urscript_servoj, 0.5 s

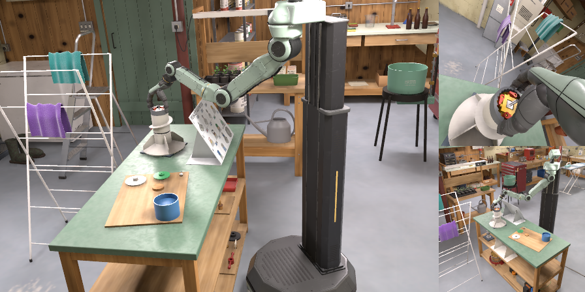R joints 51 46 70 0 -79 1, 571 -586 247, 0 0 -100, 62 -79 0, 87, tips 19 2 149, 31 108 150, 7 108 150, -14 52 67. Torso joints 703. Base. Camera 888 1737 982, -25 -89 -39, -95 30 -7
servoj([0.8966, 0.7972, 1.2268, -0.0086, -1.3773, 0.0093])
rq_move(62)
set_thumb([0.019, 0.002, 0.149])
set_index([0.031, 0.108, 0.150])
set_middle([0.007, 0.108, 0.150])
set_ring([-0.014, 0.052, 0.067])
set_torso([0.703])
set_base([0.000, 0.000, 0.0000])

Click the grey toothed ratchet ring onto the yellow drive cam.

servoj([0.8970, 0.7964, 1.2256, -0.0084, -1.3738, 0.0083])
rq_move(46)
set_thumb([0.019, -0.003, 0.149])
set_index([0.031, 0.113, 0.150])
set_middle([0.007, 0.113, 0.150])
set_base([0.000, 0.000, 0.0002])
